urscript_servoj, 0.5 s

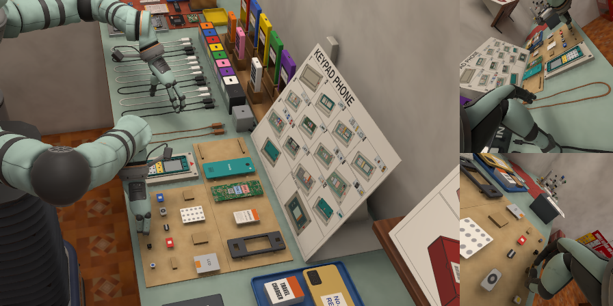R joints 113 79 -108 127 -144 126 -60, 438 -336 19, 0 -4 -100, -8 -100 4, 2, tips 15 28 90, 15 49 92, 5 37 58. L joints 84 51 -52 108 96 -80 40, 546 35 72, 0 0 -100, -57 82 0, 81, tips 13 10 103, 18 -89 104, 3 -90 105. Torso joints 125. Base. Camera 396 -1106 922, 21 71 -67, 97 -25 4
servoj([1.9767, 1.3847, -1.8866, 2.2230, -2.5160, 2.1982, -1.0537]) # right
rq_move(248) # right
set_thumb([0.015, 0.028, 0.090]) # right
set_index([0.015, 0.049, 0.092]) # right
set_middle([0.005, 0.037, 0.058]) # right
servoj([1.4671, 0.8879, -0.9146, 1.8784, 1.6730, -1.3882, 0.6986]) # left
rq_move(0) # left
set_thumb([0.013, 0.010, 0.103]) # left
set_index([0.018, -0.089, 0.104]) # left
set_middle([0.003, -0.090, 0.105]) # left
set_torso([0.125])
set_base([0.000, 0.000, 0.0000])

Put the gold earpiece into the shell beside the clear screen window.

servoj([2.0462, 1.1535, -1.8306, 2.0408, -2.4203, 2.2819, -1.0907]) # right
rq_move(255) # right
set_thumb([0.015, 0.031, 0.089]) # right
set_index([0.015, 0.046, 0.090]) # right
set_middle([0.005, 0.037, 0.057]) # right
